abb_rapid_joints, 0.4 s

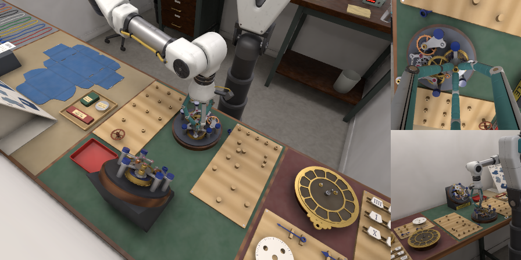R joints 71 31 -91 110 -109 86 -81, 377 -20 949, 0 0 -100, 95 -32 0, 11, tips 0 -12 199, 10 6 199, -11 5 199. Torso joints 505. Camera 827 175 1547, -56 -25 -79, -50 86 8
MoveAbsJ [70.8,30.7,-91.0,109.8,-109.5,85.8,-81.1], vmax, fine, tool0;
g_MoveTo 10.8;
Set_thumb [0.0,-11.7,198.8];
Set_index [9.9,5.9,198.7];
Set_middle [-10.9,5.5,198.8];
Set_torso [504.7];

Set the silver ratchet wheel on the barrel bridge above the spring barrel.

MoveAbsJ [70.5,31.0,-91.3,110.5,-110.8,85.1,-80.5], vmax, fine, tool0;
g_MoveTo 0.0;
Set_thumb [0.0,-6.5,197.1];
Set_index [3.7,2.4,196.6];
Set_middle [-4.6,1.4,196.6];
